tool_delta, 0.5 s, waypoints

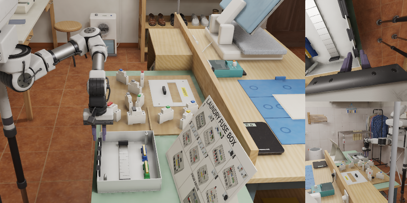R -177 813 1115, 0 100 0, -100 0 -9, 24. Base. Camera 881, 2 50 87, 100 -4 0

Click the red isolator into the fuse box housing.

R431487413500500518533 B500500500
